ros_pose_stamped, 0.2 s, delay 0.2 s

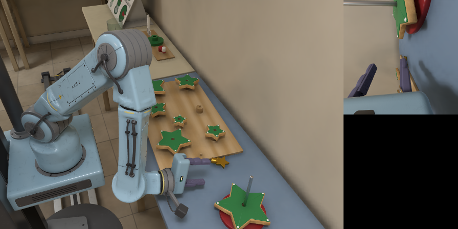R 426 -321 52, 96 -9 -25, -26 -19 -95, 55. Camera 169 -786 719, 27 72 -64, 94 -35 0
pose: {position: {x: 0.4265, y: -0.3215, z: 0.0524}, orientation: {x: -0.591, y: 0.523, z: -0.495, w: 0.362}}
gripper: {position: 0.0553}

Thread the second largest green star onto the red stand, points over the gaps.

pose: {position: {x: 0.4374, y: -0.2572, z: 0.0688}, orientation: {x: -0.684, y: 0.428, z: -0.445, w: 0.389}}
